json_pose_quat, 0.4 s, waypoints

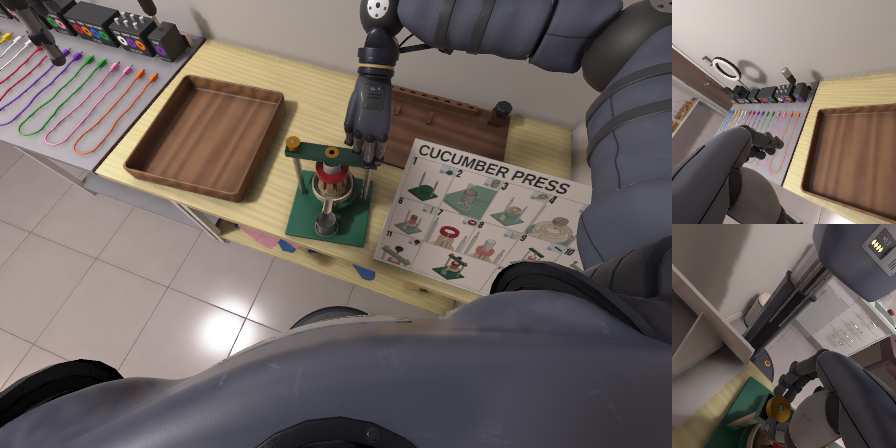R 435 -154 211, 0 1 -100, -94 33 1, 24, tips 17 26 124, 23 65 125, 6 66 125, -10 40 65, -21 39 59. L 552 269 430, 0 0 -100, -97 -26 0, 96, tips 15 12 123, 21 -106 124, 4 -106 125, -13 -107 122, -28 -104 102. Base. Head -12 66. Camera 109 -12 653, 40 -8 -91, -21 -98 0
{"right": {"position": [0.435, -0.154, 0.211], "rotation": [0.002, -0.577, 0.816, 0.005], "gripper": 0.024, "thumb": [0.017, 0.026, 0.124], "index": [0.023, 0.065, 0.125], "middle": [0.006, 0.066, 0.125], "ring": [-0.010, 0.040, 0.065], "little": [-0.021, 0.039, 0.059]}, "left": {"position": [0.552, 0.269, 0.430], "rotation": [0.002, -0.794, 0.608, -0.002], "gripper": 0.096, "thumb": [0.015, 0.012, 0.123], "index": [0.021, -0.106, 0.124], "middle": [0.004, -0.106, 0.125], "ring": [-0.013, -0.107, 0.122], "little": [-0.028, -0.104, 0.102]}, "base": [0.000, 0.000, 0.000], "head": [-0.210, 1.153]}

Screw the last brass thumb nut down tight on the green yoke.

{"right": {"position": [0.434, -0.154, 0.211], "rotation": [0.001, -0.576, 0.817, -0.002], "gripper": 0.006, "thumb": [0.017, 0.048, 0.118], "index": [0.022, 0.057, 0.123], "middle": [0.006, 0.057, 0.121], "ring": [-0.010, 0.040, 0.061], "little": [-0.020, 0.040, 0.055]}, "left": {"position": [0.551, 0.269, 0.430]}, "base": [0.000, 0.000, 0.001]}
